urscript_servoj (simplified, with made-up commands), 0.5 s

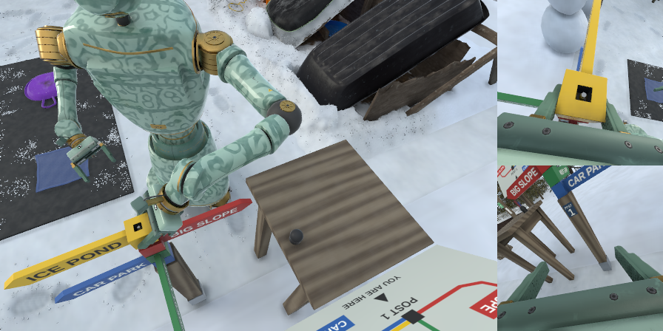R joints -38 32 4 122 -73 35 -94, 310 -215 695, 66 68 -31, 62 -73 -28, 110. L joints 99 45 -83 96 -97 56 -31, 629 107 930, 34 -64 -69, -89 -47 0, 56. Torso joints 200. Base. Camera 849 369 1565, -56 -2 -83, -5 100 1
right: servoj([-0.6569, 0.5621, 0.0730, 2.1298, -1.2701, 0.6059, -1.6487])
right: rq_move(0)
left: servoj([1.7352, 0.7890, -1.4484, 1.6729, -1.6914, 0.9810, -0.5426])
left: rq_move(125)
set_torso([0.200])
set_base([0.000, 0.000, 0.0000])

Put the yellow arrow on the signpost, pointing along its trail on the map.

left: servoj([1.6968, 0.7886, -1.4533, 1.6699, -1.6998, 0.9434, -0.5457])
left: rq_move(154)
set_base([0.000, 0.000, 0.0001])
